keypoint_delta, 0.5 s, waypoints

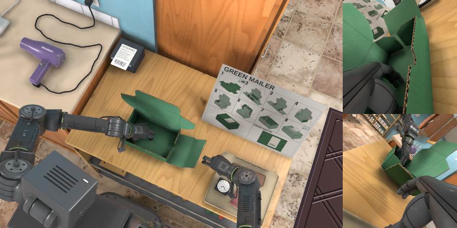R 187 1403 302, -18 96 23, -79 -28 55, 62, tips 13 2 105, 20 77 106, 5 76 105, -8 34 56, -17 33 50. L -97 1436 427, 0 100 0, -98 0 -22, 46, tips 12 -10 104, 20 -69 105, 5 -69 105, -8 -34 55, -18 -33 50. Base. Camera 2230, 2 94 35, 100 -2 0

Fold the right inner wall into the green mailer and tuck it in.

R442455526498499503505502498t500500500i500500500m500501500r500500501l500500500 L499510500493500498502502500t502499500i500501501m500495501r500500500l500500500 B500500500
